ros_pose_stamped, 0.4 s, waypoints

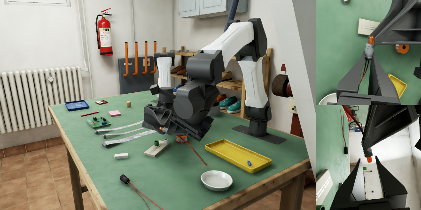R 453 212 97, 82 57 4, -11 10 99, 28. L 452 249 101, 0 -50 -86, -92 -34 20, 15. Camera 870 774 372, -56 -78 -27, -81 59 -3
right_pose: {position: {x: 0.4535, y: 0.2120, z: 0.0974}, orientation: {x: 0.278, y: 0.635, z: 0.612, w: 0.381}}
right_gripper: {position: 0.0279}
left_pose: {position: {x: 0.4517, y: 0.2490, z: 0.1010}, orientation: {x: 0.806, y: -0.532, z: 0.143, w: 0.217}}
left_gripper: {position: 0.0145}

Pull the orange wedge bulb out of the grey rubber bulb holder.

right_pose: {position: {x: 0.4589, y: 0.2117, z: 0.0989}, orientation: {x: 0.281, y: 0.636, z: 0.612, w: 0.378}}
left_pose: {position: {x: 0.4517, y: 0.2491, z: 0.1010}, orientation: {x: 0.806, y: -0.532, z: 0.143, w: 0.216}}
left_gripper: {position: 0.0045}
